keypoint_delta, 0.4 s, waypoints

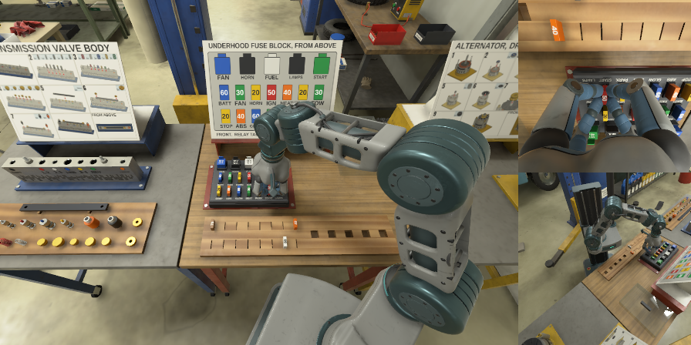R 33 596 367, -1 100 0, -71 -1 70, 12, tips 0 -15 156, 16 0 156, 0 16 156, -16 0 156. Base. Head 29 54. Camera 674, 0 81 58, 100 0 0

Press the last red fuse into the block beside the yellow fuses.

R499520499494499509511499491t500512494i481500490m500481490r519500490 B500500501
